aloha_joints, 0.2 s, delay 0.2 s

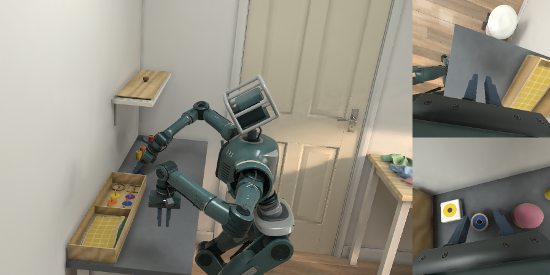R joints 111 55 -124 110 -120 54 72, 548 -275 810, 57 -5 -82, -8 -100 0, 53. L joints 103 78 -85 115 -80 105 -51, 369 366 914, 0 1 -100, 100 1 0, 17. Torso joints 247. Base. Camera 314 1636 1752, -5 -93 -36, -100 2 9
[1.792, 1.369, -1.480, 2.015, -1.402, 1.828, -0.896, 0.15, 1.933, 0.952, -2.165, 1.917, -2.087, 0.948, 1.262, 0.48, 0.247, 0.000, 0.000, 0.000]

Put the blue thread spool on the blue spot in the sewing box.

[1.792, 1.369, -1.480, 2.015, -1.402, 1.829, -0.896, 0.15, 1.926, 0.952, -2.166, 1.915, -2.096, 0.943, 1.266, 0.12, 0.247, 0.000, 0.000, 0.000]
